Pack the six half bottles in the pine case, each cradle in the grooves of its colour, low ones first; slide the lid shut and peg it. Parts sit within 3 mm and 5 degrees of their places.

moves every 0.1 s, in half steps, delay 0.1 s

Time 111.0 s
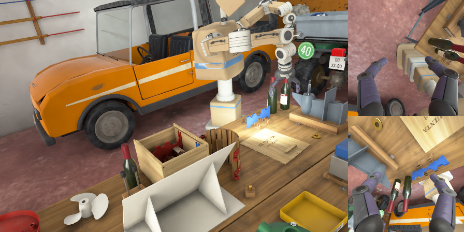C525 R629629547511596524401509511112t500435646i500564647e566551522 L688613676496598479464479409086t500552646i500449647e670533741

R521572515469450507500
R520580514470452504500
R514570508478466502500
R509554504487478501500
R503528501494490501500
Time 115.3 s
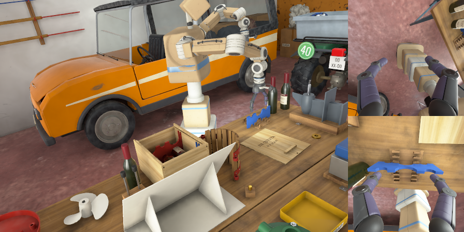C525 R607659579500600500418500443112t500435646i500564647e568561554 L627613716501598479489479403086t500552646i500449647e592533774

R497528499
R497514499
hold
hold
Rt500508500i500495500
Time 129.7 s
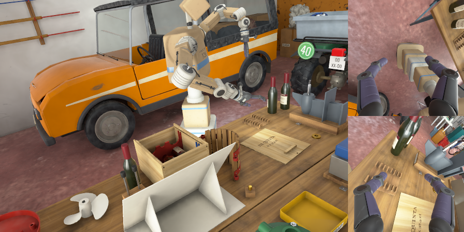C525 R601648574577551538562454436086t500448646i500551647e502585526 L626613716502598479489479403086t500552646i500449647e592533773

R540524602534552482500
R534524596535552484500
R528522590534552487500
R526520582532552488500
R522518575531550489500
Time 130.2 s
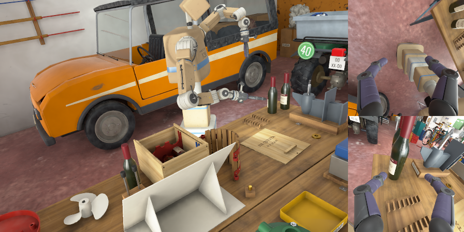C525 R613654600595529510517475405086t500448646i500551647e503626557 L626613716502598479489479403086t500552646i500449647e592533773

R518516566530548491500
R515512549523538496500
R512506532517526497500
R507502515508514498500
Re512500512
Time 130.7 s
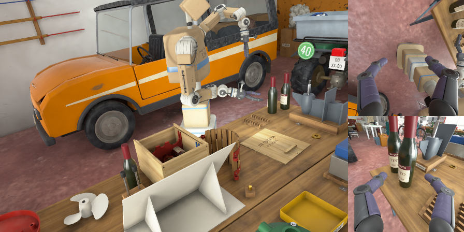C525 R619657614595524480480499402086t500448646i500551647e508637596 L627613717501598479489479403086t500552646i500449647e592533773

hold
hold
hold
hold
R496498498
R497498495
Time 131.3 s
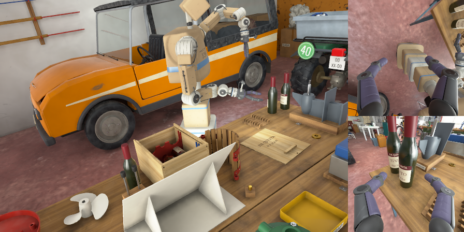C525 R619658615595524478478499403086t500448646i500551647e509637598 L626613717501598479489479403086t500552646i500449647e592533773

hold
hold
hold
R516502492502500499500t500507500i500496500
R534506487
R540508485i500496500
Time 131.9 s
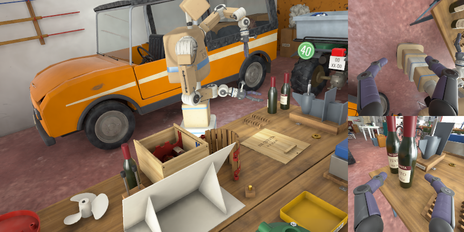C525 R621658614595524478477500403085t500449646i500550647e510637597 L626613717501598479489479403086t500552646i500449647e592533773

R540508485t500501500i500496500
R537508487
R534506491503500501500t500496500i500499500
R532506490t500507500i500486499
R528506492t500501500i500499500
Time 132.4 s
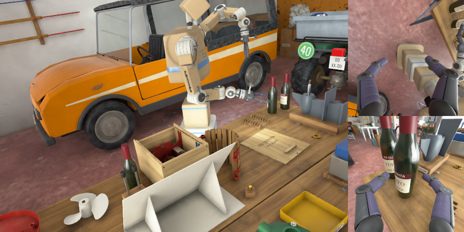C525 R632661611595524478477501403075t500454646i500545647e519636598 L627613716501598479489479403086t500552646i500449647e592533773

R515502493t500511499i500484498
Rt500498500i500506500
Rt500497500
Rt500505500i500501500
Rt500512500i500499500
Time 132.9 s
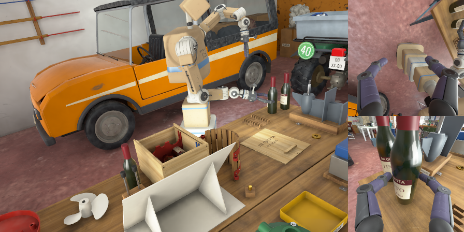C525 R636662610595524478477501403066t500458646i500540647e522636598 L626613716501598479489479403086t500552646i500449647e592533773

Rt500512500i500499500
Rt500504500i500499500
Rt500506498i500486498
R498498497t500518494i500468492
Rt500531489i500454482
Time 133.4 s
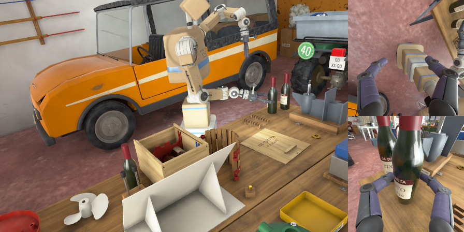C525 R636662610595524478477501403055t500466646i500538646e522636598 L627613717501598479489479403086t500552646i500449647e592533773

Rt500534487i500454480
Rt500537486i500452479
hold
R497496499
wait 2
R497474499e507498491
R497450499495498499500
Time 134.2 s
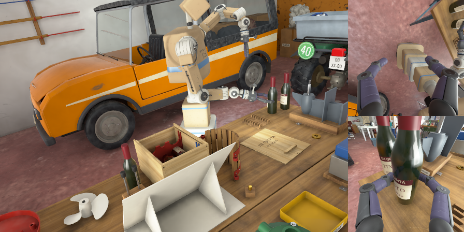C525 R636662610594524478477501403050t500467645i500534646e522636598 L627613716501598479489479403086t500552646i500449647e592533773

R493436500483494494500
R485436498469488491500
R477444497455480487500
R473454493446478483500
R471462490442476481500
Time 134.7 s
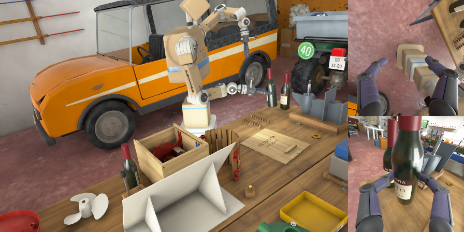C525 R633648610597515483486480403050t500467645i500534646e520636590 L627613717501598479489479403086t500552646i500449647e592533773

R468464486442474481500
R467468485442476481500e491478415
R468470482442476481500
R467470480441474479500
R463468478443474478500
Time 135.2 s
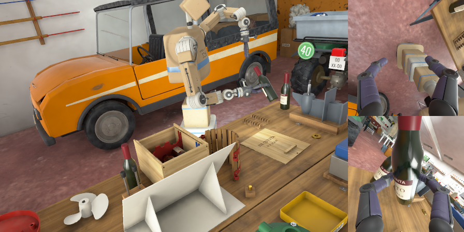C525 R625640607600494504498432426050t500467645i500534646e515631569 L627613716501598479489479403086t500552646i500449647e592533773

R461468477445476479500
R461468474444476477500
R459470471442474477500
R456468470443474478500
R454468467444474477500
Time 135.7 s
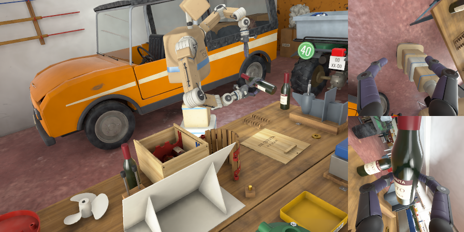C525 R614632601593484534494404471050t500467645i500534646e511617546 L626613716501598479489479403086t500552646i500449647e592533773

R453468465445474475500
R450468463445474475500
R448468459445474475500
R443468455445472475500
R440468454448472475500
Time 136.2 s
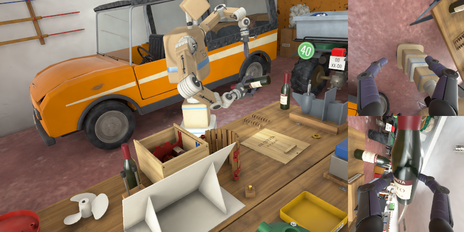C525 R600625592577491563473406519050t500467645i500534646e506594529 L626613716501598479489479403086t500552646i500449647e592533773

R437466449449472473500
R431466443448470471500
R426470439448470471500
R423470437448470471500
R418472433449470470500
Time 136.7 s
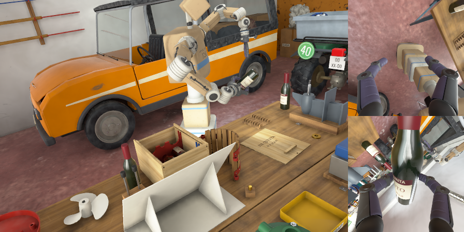C525 R582619578557511582442434549050t500467645i500534646e497569524 L626613716501598479489479403086t500552646i500449647e592533773

R416474429451470469500
R413476424451468469500
R410476423451466469500
R408480420450466467500
R405482419452466466500
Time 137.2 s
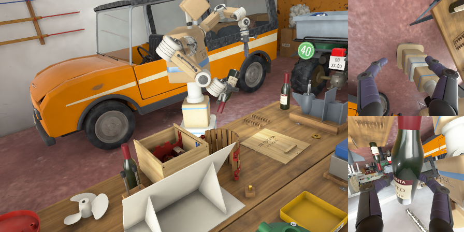C525 R558614558539536585415479548050t500467645i500534646e489546528 L626613716501598479489479403086t500552646i500449647e592533773

R406486421454466467500
R404488418453466465500t500535486i500451477
R404492418453466465500
R404496418456466466500
R409502422459468466500
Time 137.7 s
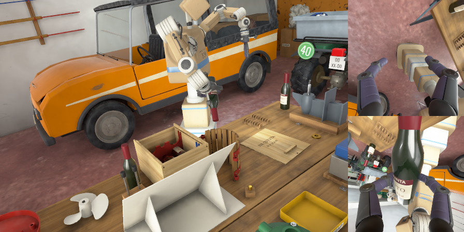C525 R532612535530560574405526518050t500468645i500535646e492528534 L626613716501598479489479403086t500552646i500449647e592533773

R415506428462470467500
R434506444468476475500
R451506462478482483500
R475502482488490491500
R491498493
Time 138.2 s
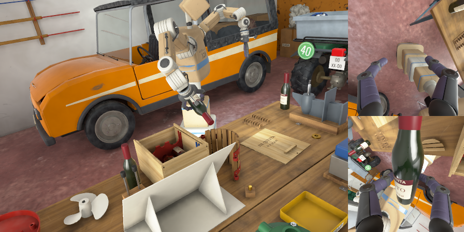C525 R512615517532572561415551484050t500468645i500535646e489530534 L626612716502598479489479403086t500552646i500449647e592533773

hold
hold
hold
hold
hold
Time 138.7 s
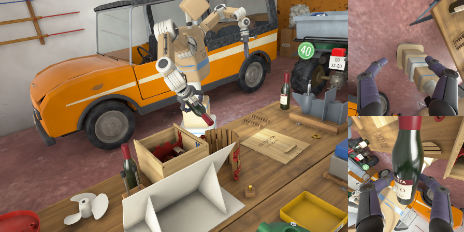C525 R511615516532573560416551481050t500468645i500535646e489531534 L626613716501598479489479403086t500552646i500449647e592533773

R500494504
hold
hold
R497492502
hold
B497498500
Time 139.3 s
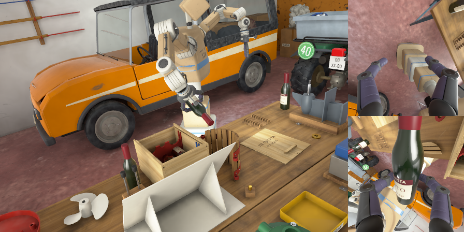C525 R512615516532573560416551481050t500468645i500535646e489530534 L626613716501598479489479403086t500552646i500449647e592533773

B490491500
B481482499
B475476499
B473474499
B478479500
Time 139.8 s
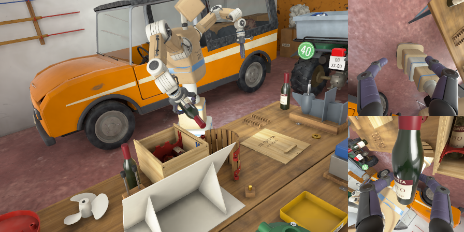C525 R500615511532573560416551481050t500468645i500535646e479531529 L616612710502598479489479403086t500552646i500449647e583533768

B486487500
hold
hold
hold
hold
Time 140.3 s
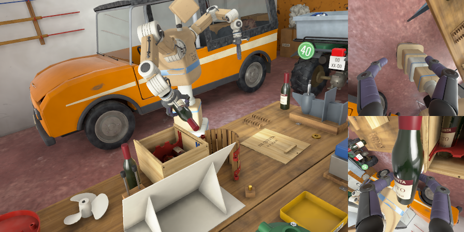C525 R495615508532574560416551481050t500468645i500535646e472530525 L611613707501598479489479403086t500552646i500449647e576534764

hold
hold
hold
hold
R478500487490492492500
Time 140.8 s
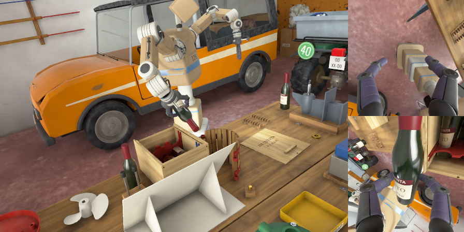C525 R495615507532573560416551482050t500468645i500535646e472530524 L610613706501598479489479403086t500552646i500449647e576533764

R457512467483484482500
R444530457478480476500 L496496500
R444546457477480474500
R463548473483486480500
R486540492490492492500
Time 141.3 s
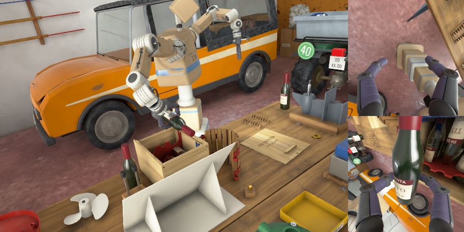C525 R484624497538576553431561462050t500468645i500535646e465541522 L610612706502598479489479403086t500552646i500449647e576533764

R497520499
R498502501
R497494502
hold
hold
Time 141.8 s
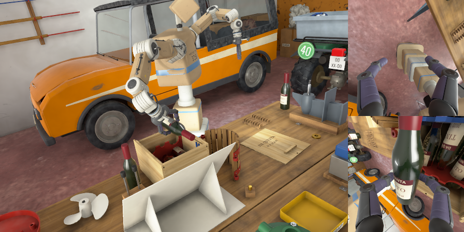C525 R483629496538577552433561458050t500468645i500535646e465546521 L610613706501598479489479403086t500552646i500449647e576533764

hold
R500508504
R501526506499502498500
R503546505
R505558504
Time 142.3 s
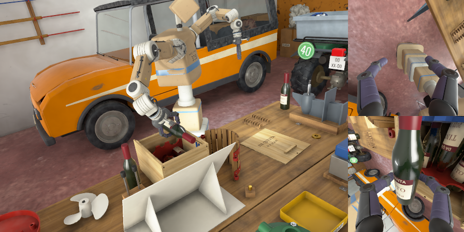C525 R484634497539577551433562459050t500468645i500535646e465548520 L610613706501598479489479403086t500552646i500449647e576533764

R506556506500500500500
R507544508
R507532508
R508526509
R504520507
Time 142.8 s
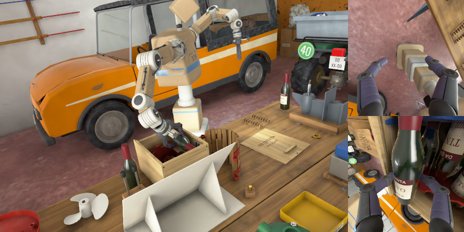C525 R486648498539576552433562459050t500468645i500535646e466558518 L610612706501598479489479403086t500552646i500449647e576533764

R500514504
R500510500
R500506500
R499500503
hold
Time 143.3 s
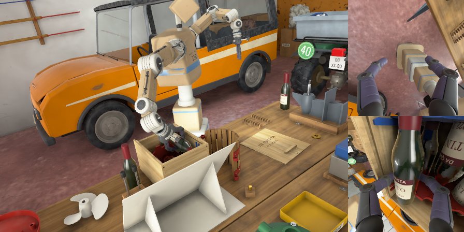C525 R487653499539576552433562459050t500468645i500535646e467562517 L610612706501598479489479403086t500552646i500449647e576533764

R497494502
hold
hold
R498498501t500526492i500460485
R497500502t500509498i500485497
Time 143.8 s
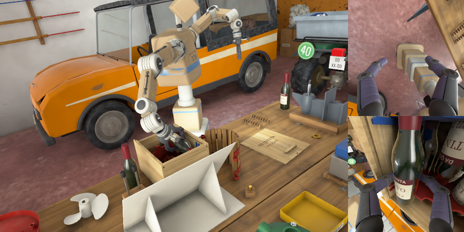C525 R487653499539576552433562459050t500468645i500535646e467562517 L610612706501598479489479403086t500552646i500449647e576533764

R497500502t500499500i500501500
Rt500497500i500503500
Rt500497500i500505500
hold
Ri500501500
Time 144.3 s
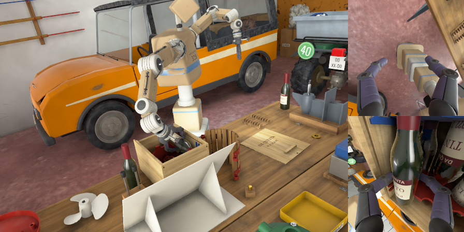C525 R486654499539576552433562459058t500463645i500538646e467563517 L610613706501598479489479403086t500552646i500449647e576533763

hold
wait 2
R491482493 L499498498499486505500
R486464485 L499500494496470512500
R484446489t500499500 L498506492492456519500
R483430494t500498500 L498512489491446524500
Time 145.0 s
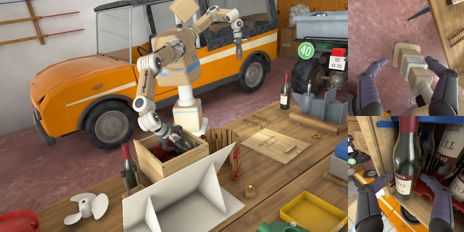C525 R485649496539577551433562459059t500463645i500538646e466562518 L610613705499597477505477403086t500552646i500449647e577534763

R479408496 L498512489493442527500
R485394498501500497500t500494500i500506500 L498510489494442529500
R523406503507508489500t500487501i500513501 L500510488494442529500
R567430511514518477500 L501510490493444532500
R597462519520520472500i500508500 L501510490493444532500
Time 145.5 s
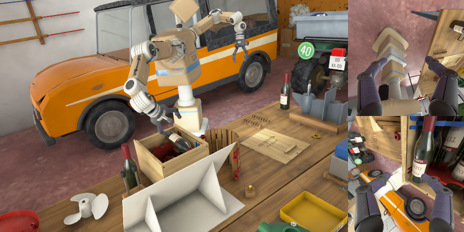C525 R486626495544573552434566463076t500453646i500546647e462548521 L610616701488594467560481423086t500552646i500449647e580540763

R614484527522520471500 L501508490493444532500
R617496535521516473500 L501508490494446534500e505520504
R614500539521512476500 L502506492496446535500e503518505
R616502545520510479500 L502506492496444535500
R614504551518506480500 L503506493494446536500
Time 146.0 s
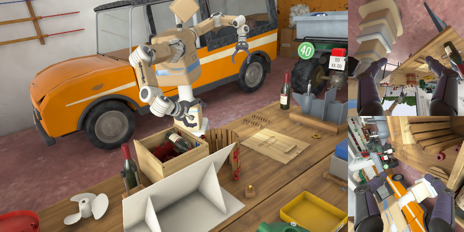C525 R518623504567549556449585488086t500448646i500551647e459553522 L611619697479586454594504465086t500552646i500449647e582546764

R613502556516502481500 L503506493493446539500
R613502560516500484500 L503508493493446539500
R609502565513496487500 L506508494496448540500
R604500568512492488500 L507506496494450541500
R600500573508488490500 L507506496494450541500
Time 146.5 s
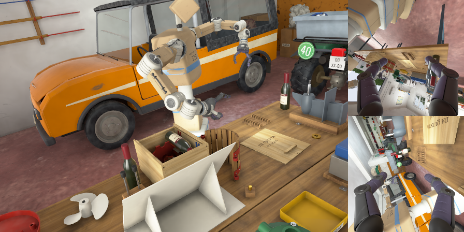C525 R549623520572529563462592501086t500448646i500551647e465563518 L612621694477575438591539513086t500552646i500449647e581555767

R596498578505482492500 L508506498492452542500
R593494584501478497500 L507508500492452545500
R591490590497474499500 L509510499493452546500
R584488594489468502500 L511512503493452546500
R574484593481464504500e591494497 L512512504493454546500
